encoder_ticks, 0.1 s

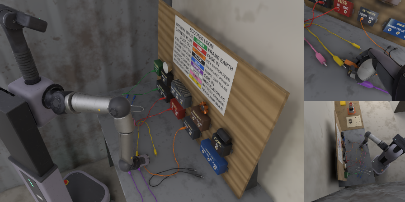R joints 147 69 -67 107 -79 57 49, 211 -458 -1, 32 40 -86, 77 -63 0, 1, tips 15 28 90, 15 48 91, 5 37 59, -9 34 53. Torso joints 799. Base. Camera -410 -919 1062, 65 41 -65, 53 -85 0
3725,2828,1286,3264,1146,2697,2610,1,15,28,90,15,48,91,5,37,59,-9,34,53,799,0,0,2048

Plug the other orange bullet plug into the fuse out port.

3748,2734,1267,3362,1229,2703,2617,0,15,32,88,16,44,89,5,36,57,-9,34,51,799,0,0,2048
